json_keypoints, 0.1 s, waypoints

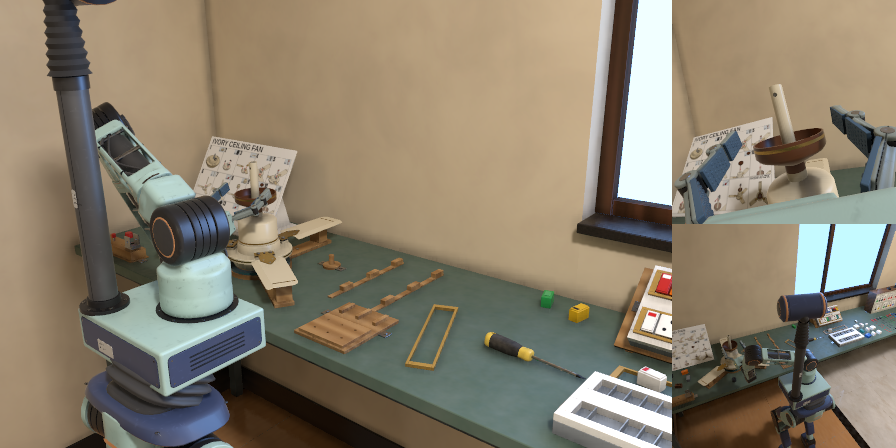R 466 367 233, 92 17 35, 18 -98 0, 128. Base. Camera -609 -947 689, 70 65 -31, 67 -74 -3
{"arm": {"points": [355.1, 347.0, 190.5, 452.3, 440.1, 232.9, 478.8, 294.0, 233.2]}, "base": [0.0, 0.0, 0.000]}

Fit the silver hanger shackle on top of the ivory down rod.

{"arm": {"points": [334.1, 355.2, 211.0, 435.1, 428.5, 253.0, 454.2, 321.7, 253.1]}, "base": [-0.1, -0.6, 0.000]}
